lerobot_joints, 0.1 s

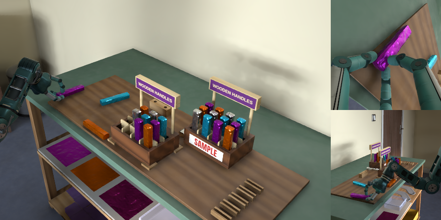R joints -55 12 112 21 -91 78, 365 400 42, 61 34 -71, 74 -57 36, 23, tips 0 -28 152, 11 6 150, -16 9 152. Torso joints 607. Base. Camera 436 -1001 834, 23 80 -55, 96 -26 2
{"j1.pos": -55.0, "j2.pos": 12.1, "j3.pos": 111.9, "j4.pos": 21.4, "j5.pos": -90.5, "j6.pos": 78.3, "grip.pos": 15, "thumb_x.pos": 0.0, "thumb_y.pos": -27.6, "thumb_z.pos": 152.3, "index_x.pos": 11.0, "index_y.pos": 6.4, "index_z.pos": 150.2, "middle_x.pos": -16.0, "middle_y.pos": 9.2, "middle_z.pos": 152.0, "t1.pos": 607.1, "forward.pos": 0.0, "left.pos": 0.0, "turn_left.pos": 0.0}

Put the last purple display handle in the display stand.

{"j1.pos": -54.8, "j2.pos": 13.3, "j3.pos": 113.7, "j4.pos": 22.0, "j5.pos": -93.4, "j6.pos": 79.6, "grip.pos": 5, "thumb_x.pos": 0.0, "thumb_y.pos": -14.6, "thumb_z.pos": 147.4, "index_x.pos": 4.0, "index_y.pos": 0.9, "index_z.pos": 146.7, "middle_x.pos": -1.0, "middle_y.pos": -0.8, "middle_z.pos": 143.0, "t1.pos": 607.1, "forward.pos": 0.1, "left.pos": 0.0, "turn_left.pos": 0.0}
